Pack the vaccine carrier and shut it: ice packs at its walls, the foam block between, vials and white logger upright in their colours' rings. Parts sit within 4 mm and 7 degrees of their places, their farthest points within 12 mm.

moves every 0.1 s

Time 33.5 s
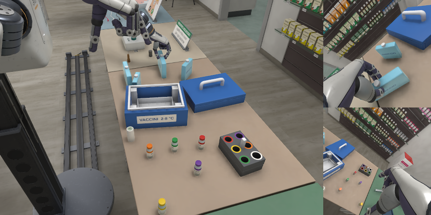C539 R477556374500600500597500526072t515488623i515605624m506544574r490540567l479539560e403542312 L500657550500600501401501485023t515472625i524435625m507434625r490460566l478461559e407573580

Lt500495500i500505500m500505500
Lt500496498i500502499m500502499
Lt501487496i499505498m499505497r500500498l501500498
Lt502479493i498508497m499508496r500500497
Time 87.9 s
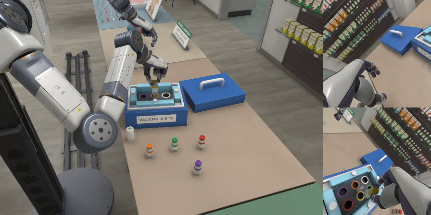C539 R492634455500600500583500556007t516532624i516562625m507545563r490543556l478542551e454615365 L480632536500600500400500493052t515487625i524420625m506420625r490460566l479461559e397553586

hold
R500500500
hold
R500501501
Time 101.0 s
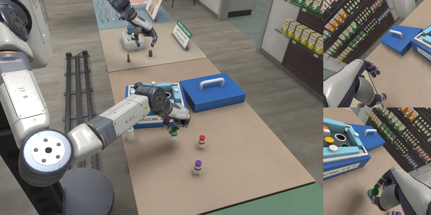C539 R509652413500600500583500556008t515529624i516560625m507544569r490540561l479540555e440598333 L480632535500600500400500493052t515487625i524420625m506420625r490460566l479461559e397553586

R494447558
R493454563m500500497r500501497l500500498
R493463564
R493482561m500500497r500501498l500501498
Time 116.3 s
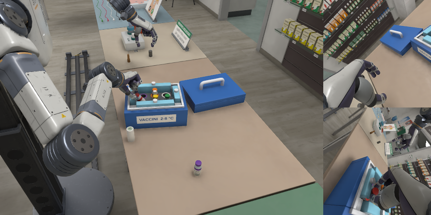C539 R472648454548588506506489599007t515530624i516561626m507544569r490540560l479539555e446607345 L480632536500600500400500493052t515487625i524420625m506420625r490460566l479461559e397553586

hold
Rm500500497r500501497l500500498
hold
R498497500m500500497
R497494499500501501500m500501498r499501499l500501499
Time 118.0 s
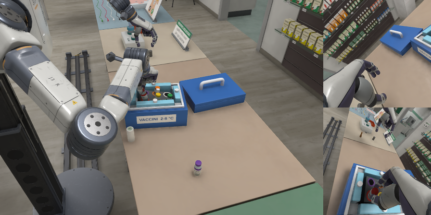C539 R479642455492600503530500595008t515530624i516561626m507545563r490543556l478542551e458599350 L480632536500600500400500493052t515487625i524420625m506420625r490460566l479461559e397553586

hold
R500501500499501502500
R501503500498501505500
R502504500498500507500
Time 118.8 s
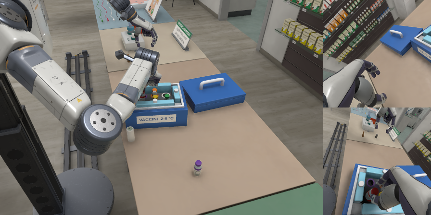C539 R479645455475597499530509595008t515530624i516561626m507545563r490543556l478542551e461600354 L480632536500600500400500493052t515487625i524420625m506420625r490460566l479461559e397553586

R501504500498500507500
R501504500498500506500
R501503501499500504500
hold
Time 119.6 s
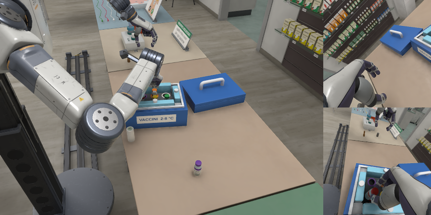C539 R480646455471596498529511595008t516530624i516561626m507545563r490543556l478542551e462601356 L480632536500600500400500493052t515487625i524420625m506420625r490460566l479461559e397553586

R498495499503500488500
R498496499503500486500
R498498499503500488500
R498500499502500491500
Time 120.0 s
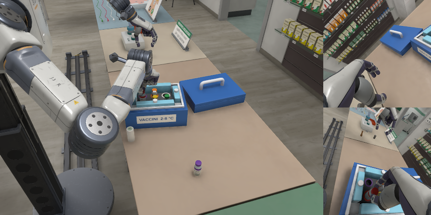C539 R479644455488599502530502595008t516530624i516561626m507545563r490543556l478542551e459600352 L480632536500600500400500493052t515487625i524420625m506420625r490460566l479461559e397553586

R499501500501500495500t503512497
R500500500
hold
hold
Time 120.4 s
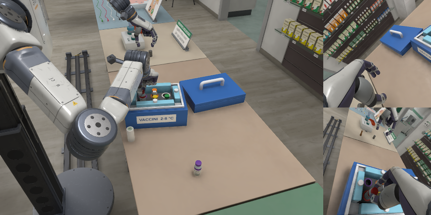C539 R479644455491600502530501595007t517530624i516561626m507545563r490543556l478542551e458601351 L480632536500600500400500493052t515487625i524420625m506420625r490460566l479461559e397553586

R502501500501500502500
R504501500502500504500t500511497
R503502500502500503500
R501503500e501498499
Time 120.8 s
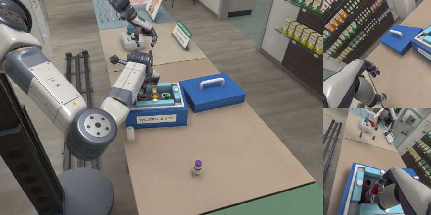C539 R480645455488599504530500595007t517530624i516561626m507545563r490543556l478542551e458600351 L480632536500600500400500493052t515487625i524420625m506420625r490460566l479461559e397553586

R500505500
R500505500
R500505500
R500506500
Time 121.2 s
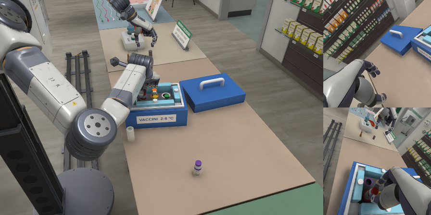C539 R480647455488599504530499595007t517531624i516561626m507545563r490543556l478542551e458600350 L480632536500600500400500493052t515487625i524420625m506420625r490460566l479461559e397553586

R500505500
hold
hold
hold
R498504500501500497500
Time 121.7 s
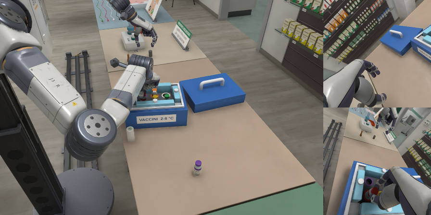C539 R480648455488599504530500595007t517531624i516561626m507545563r490543556l478542551e458601351 L480632536500600500400500493052t515487625i524420625m506420625r490460566l479461559e397553586

R497507499501500495500
R497510499501500496500
R499511500
R500511500
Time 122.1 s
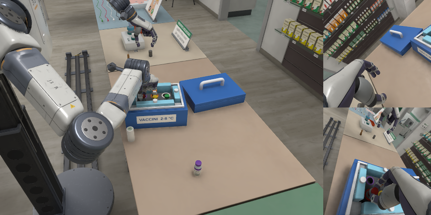C539 R480651455493600506530497595007t517531624i516561626m507545563r490543556l478542551e456602349 L479632536500600500400500493052t515487625i524420625m506420625r490460566l479461559e397553586

R500510500
R500507500
Rt499511497
hold
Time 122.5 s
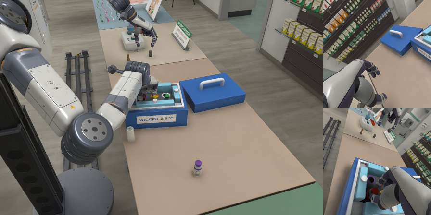C539 R480653455493600506530497595007t517531624i516561626m507545563r490543556l478542551e455603350 L479632536500600500400500493052t515487625i524420625m506420625r490460566l479461559e397553586

hold
Rt500508498i501491498
R500502499t500503499i500497499
R500501499t500499500i500501500
R501499499t500496500i500503500
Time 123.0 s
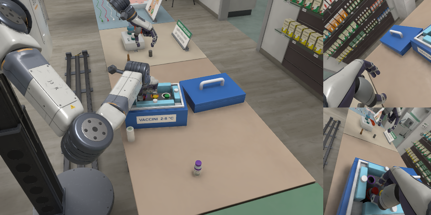C539 R480653455493600506530497595008t517531624i516563626m507545563r490543556l478542551e455603350 L480632536500600500400500493052t515487625i524420625m506420625r490460566l479461559e397553586

R500493499t500494500i500504499
R500487499t499484500i500515499m500499505r500498504l500499504
R499478498500499500500t498482500i500513499m500498507l500499503
R498474494500498500500t498483500i500508500m499499509r500498507l501498505
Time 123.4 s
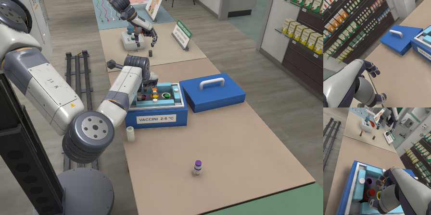C539 R479646454493600505529497596029t516515624i516576625m507543568r490541559l478540554e456601349 L480632536500600500400500493052t515487625i524420625m506420625r490460566l479461559e397553586

R495480484499495499500t498492500r500500504l500500503
R490490472499491498500t499503500m500501504r500500504l500500503
R486497460498487498500t500506500l500500502
R483501451498485497500r500500502
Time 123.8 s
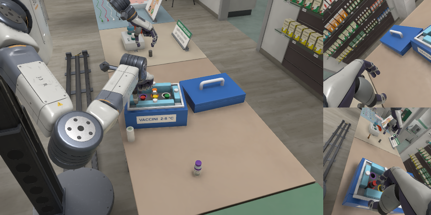C539 R475642441496600502515498599030t515515624i515577625m507544573r490541564l478540558e453593340 L480632536500600500400500493052t515487625i524420625m506420625r490460566l479461559e397553586

R482510449498484497500t500503500m500500501l501500501
R483519453499485497500r500499501l501500501
R487530464499488498500r500499501
R491537474499491499500l500499501
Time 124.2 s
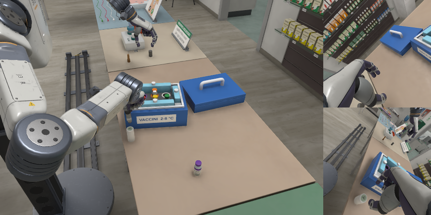C539 R468651423500600500496500600028t515517624i515577625m506544574r490540566l479540559e442583327 L479632536500600500400500493052t515487625i524420625m506420625r490460566l479461559e397553586

R496531487
R499521495
R500510500500500499500
hold
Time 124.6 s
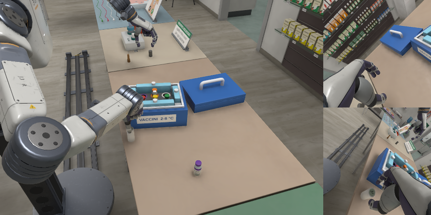C539 R468659421500600500493500600028t515517624i515577625m506544574r490540566l478539559e441585326 L480632536500600500400500493052t515487625i524420625m506420625r490460566l479461559e397553586

hold
hold
R500506500t500504500i499495500
R500512499500499500500
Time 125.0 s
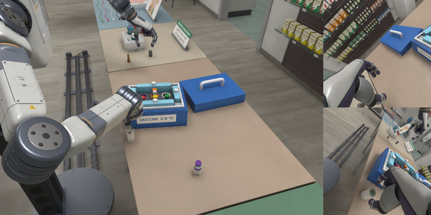C539 R468660421500600500493500600025t515519624i515574625m506544574r490540566l478539559e441585327 L480632536500600500400500493052t515487625i524420625m506420625r490460566l479461559e397553586

R500514499t500504500i500495500
R500513500t500503500i500495500
R500508500t500503500i500495500
Rt500503500i500495500
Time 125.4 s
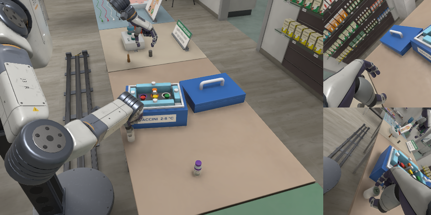C539 R468665421500600500492500600018t515523624i515568625m506544574r490540566l478539559e441588328 L480632536500600500400500493052t515487625i524420625m506420625r490460566l479461559e397553586

Rt500503500i500495500
Rt500503500i500495500
Rt500504500i501495500
Rt500501500i500497499
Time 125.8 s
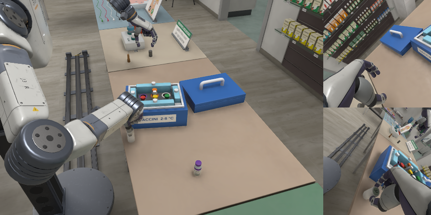C539 R468665421500600500493500600014t515525624i515565626m506544574r490540566l478539559e441588328 L480632536500600500400500493052t515487625i524420625m506420625r490460566l479461559e397553586

Rt500506499i501493498m500500498r500500499l500500499
Rt501511497i502489496m500500497r500500497l501500497
R500499500t501513497i502489497m500500497
R500493500t501514497i501488497m500500497r500500497l501501497
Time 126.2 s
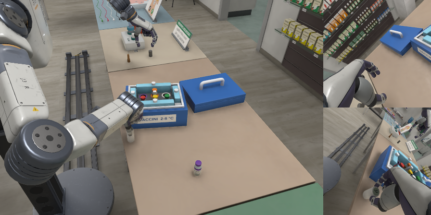C539 R468664421500600500493500600013t515526624i516563625m507544571r490540563l479539557e441588328 L480632536500600500400500493052t515487625i524420625m506420625r490460566l479461559e397553586

R500484500m500500497r500500497
R501471501500501500500t501513497m500500497r500500497l501501498
R503460504500503501500i502487496m500500497r500500497l500500498
R510453514500508500500
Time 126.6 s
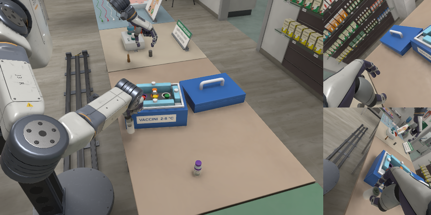C539 R469651422500600500496500600012t515526624i515563626m507544567r490540560l479540554e441583326 L480632536500600500400500493052t515487625i524420625m506420625r490460566l479461559e397553586

R517451524500514500500m500500497r500501497l500500498e516495508
R526451536500522500500
R532455543500527501500m500500497l500501498
R535466548500530501500r499501499
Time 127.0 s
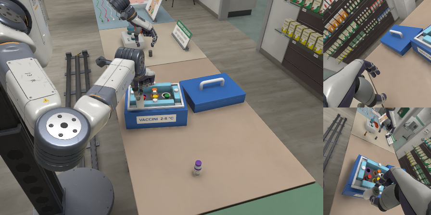C539 R480631437500600500528500596012t515526624i515563625m507544564r491541557l479540552e450585333 L480632536500600500400500493052t515487625i524420625m506420625r490460566l479461559e397553586

R535479548500530500500
R535490548500530500500m500501499r499501499l500501499 L500500500
R534499547500530500500
R532510545500529499500
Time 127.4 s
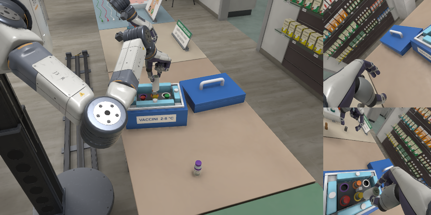C539 R495628457499600500566500575013t515526624i515563625m507545563r490542556l478542551e465595355 L480632536500600500400500493052t515487625i524420625m506420625r490460566l479461559e397553586

R529518541500526499500r500502499
R522522531500520500500
R513520518500512500500
R506513507500506499500
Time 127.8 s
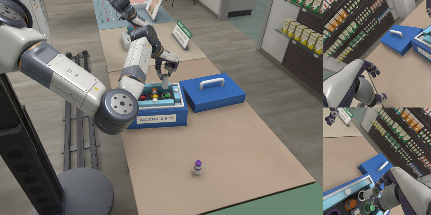C539 R503635468499600500582500557013t515526624i515563625m507545563r490543555l478542550e469603373 L480632536500600500400500493052t515487625i524420625m506420625r490460566l479461559e397553586

R501505501
hold
R500501500
R501502501
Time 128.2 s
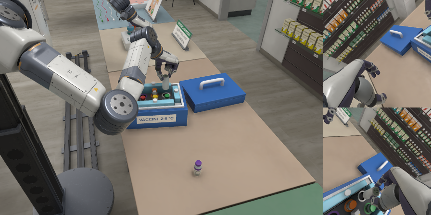C539 R503636468500600500583500556013t515526624i515563625m507545563r490543555l478542550e468604374 L480632536500600500400500493052t515487625i524420625m506420625r490460566l479461559e397553586

R501507501
R501513501
R501519501
R500521500
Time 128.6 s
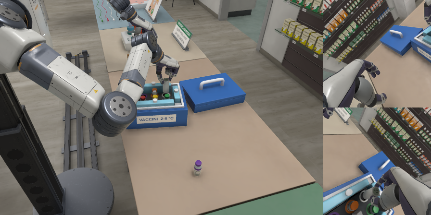C539 R504642469500600500583500556013t515526624i515563625m507545563r490543555l478542550e467605374 L480632536500600500400500493052t515487625i524420625m506420625r490460566l479461559e397553586

R500519500
R500516500
R500515500
R500515499
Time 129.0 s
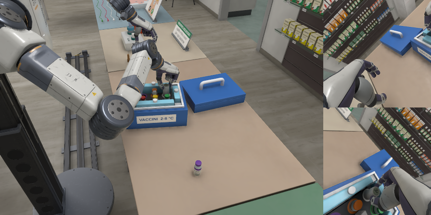C539 R504648469500600500583499556013t515526624i515563625m507545563r490543555l478542550e465608374 L480632536500600500400500493052t515487625i524420625m506420625r490460566l479461559e397553586

R500516500e498502499
R500516500
hold
R500505500
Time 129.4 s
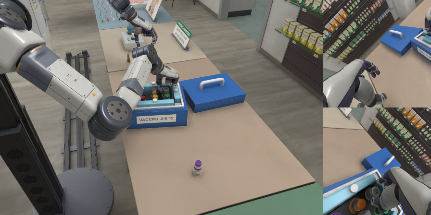C539 R504652469500600500583499556013t515526624i515563625m507545563r490543555l478542550e464609374 L480632536500600500400500493052t515487625i524420625m506420625r490460566l479461559e397553586

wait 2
Rt501506499i501494499
R500501500t500499500i500499500
R500500500t500498500i500502500
R500498499t500496500i500504500
R500492499t500493500i500509500m500500502r500499502l500499501
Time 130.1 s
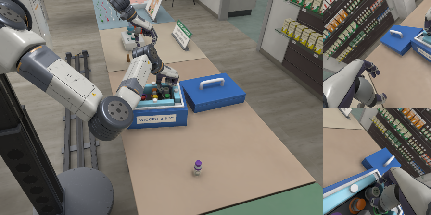C539 R504652469500600500583500556018t515523624i515567626m507545563r490543555l478542550e464609374 L480632536500600500400500493052t515487625i524420625m506420625r490460566l479461559e397553586

R500484499t500495500i500508500m500499505r500496504l500499503
R500476498t500499500m500500506r500499505l501498506
R502472495500501500500i500501500m499500506r500499503
R505479484500503500500m499500505r500501504l500500502
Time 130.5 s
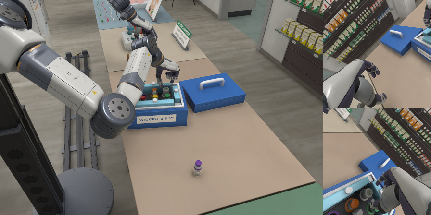C539 R504642467500600501583499555024t515520624i515573626m506544570r490541561l479539556e466606373 L480632536500600500400500493052t515487625i524420625m506420625r490460566l479461559e397553586

R508490471500505500500m500499505r500500504l500500502
R512498456500507500500
R515500447500509501500r500500502e488488460
R516500443500510501500r500500502l501500502e486484458
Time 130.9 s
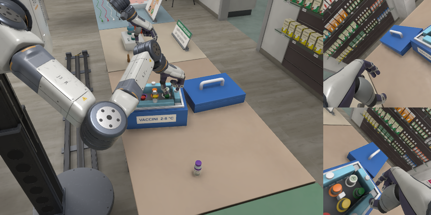C539 R509641448500600501589500546023t515520624i515573626m507543574r490541565l478539558e463602360 L480632536500600500400500493052t515487625i524420625m506420625r490460566l479461559e397553586

R516500443500510500500r500499501
R516500444499510500500r500499501
R516500443499510500500
R516500444500510500500
